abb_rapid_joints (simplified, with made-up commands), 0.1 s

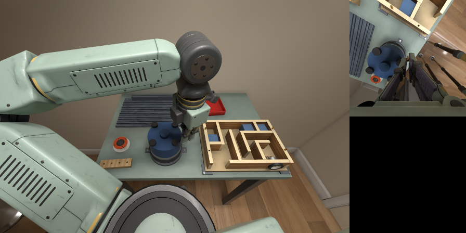R joints -54 112 56 139 50 93 -18, 452 -109 185, 0 1 -100, -96 -28 0, 4. Torso joints 616. Base. Head -14 49. Camera 232 -18 543, 64 -16 -75, -24 -97 0
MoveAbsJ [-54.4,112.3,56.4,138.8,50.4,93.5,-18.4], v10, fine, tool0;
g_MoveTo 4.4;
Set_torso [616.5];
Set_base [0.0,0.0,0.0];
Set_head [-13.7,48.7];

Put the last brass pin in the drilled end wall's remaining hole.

MoveAbsJ [-41.2,111.0,61.8,137.9,55.3,91.7,-28.7], v600, fine, tool0;
g_MoveTo 0.0;
Set_base [-0.2,0.0,0.0];
